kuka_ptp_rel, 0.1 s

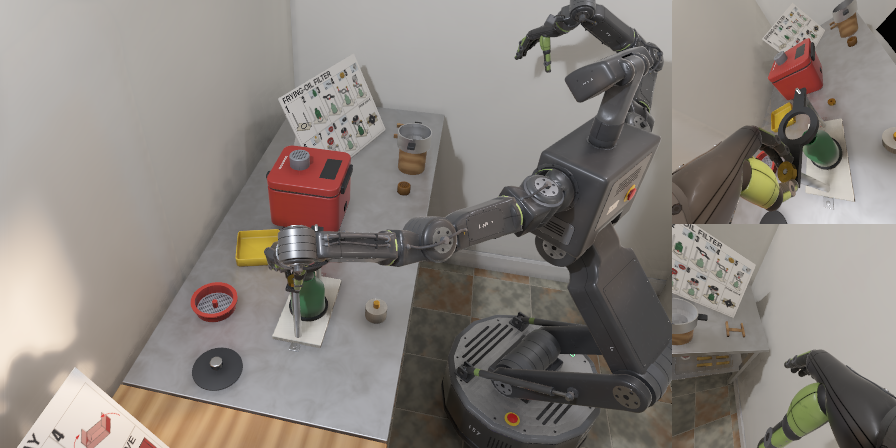R joints 126 67 -79 112 -90 104 -128, 401 -310 345, 0 0 -100, 99 -16 0, 96, tips 15 -12 123, 21 106 124, 4 106 125, -13 107 122, -28 104 102. L joints 106 81 -49 21 76 -107 -80, 281 742 203, 2 0 -100, -91 40 -1, 22, tips 16 -28 124, 25 -64 125, 6 -65 125, -10 -43 56, -22 -42 51. Torso joints 326. Base. Camera -386 1221 1049, 57 -51 -65, -67 -74 0

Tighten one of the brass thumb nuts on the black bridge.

L: GRIP(26.9)
L: SET_thumb({thumb_x 0.0, thumb_y 2.0, thumb_z 0.3})
L: SET_index({index_x 0.0, index_y -2.3, index_z 0.2})
L: SET_middle({middle_x -0.8, middle_y -2.3, middle_z 0.1})
